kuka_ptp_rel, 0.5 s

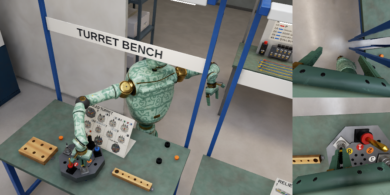R joints 62 92 -69 76 122 -95 55, 329 -663 172, 0 -1 -100, -68 -73 0, 9. L joints 73 86 -45 139 133 -125 111, 338 368 330, 31 11 -94, 30 -95 -1, 110. Torso joints 400. Base. Camera 1318 -885 1511, -65 43 -63, 50 86 7

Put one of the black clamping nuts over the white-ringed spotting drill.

R: PTP_REL {A1 0.02, A2 0.00, A3 0.03, A4 0.05, A5 -0.04, A6 0.02, A7 0.05}
R: GRIP(60.3)
L: PTP_REL {A1 -0.03, A2 0.10, A3 0.01, A4 0.00, A5 -0.05, A6 0.12, A7 -0.14}
